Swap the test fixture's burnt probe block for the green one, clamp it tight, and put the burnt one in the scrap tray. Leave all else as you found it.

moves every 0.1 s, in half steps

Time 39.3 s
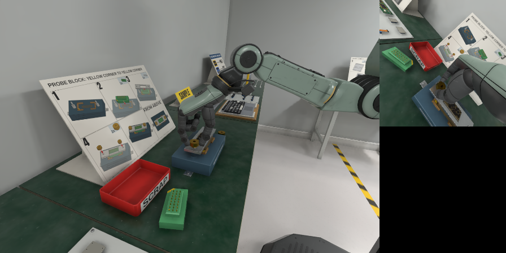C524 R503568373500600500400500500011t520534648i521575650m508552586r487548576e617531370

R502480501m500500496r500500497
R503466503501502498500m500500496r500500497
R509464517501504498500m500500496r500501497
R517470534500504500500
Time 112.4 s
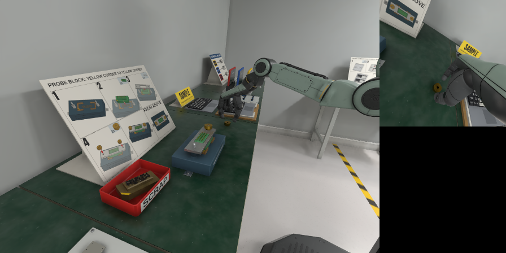C524 R546581456500600500424500565027t519524649i520588650m508553589r487549580e627532374

R498524499
R498520501t500504500i500495500
R499516502t500504500i500495500
R500512500t500504500i500495500
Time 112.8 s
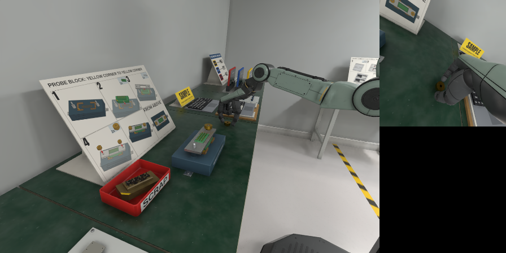C524 R546585456500600500424500565020t519528649i520583650m508553589r487549580e627532374

Rt500505500i501495500
R500502500t500505500i501495500
Rt500505500i501495500
Rt500502499i500498499
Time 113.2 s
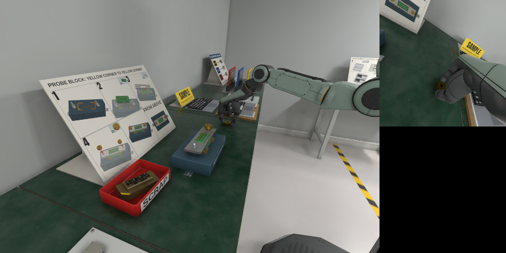C524 R545586456500600500424500565014t520533649i521579650m508553589r487549580e627532374

Rt501507498i501493498m500500498r500500498
Rt501512497i501488497m500500496r500500496
R499496498t501514496i502487496
R496480493500494500500t501514496i502487496m500500496r500500496
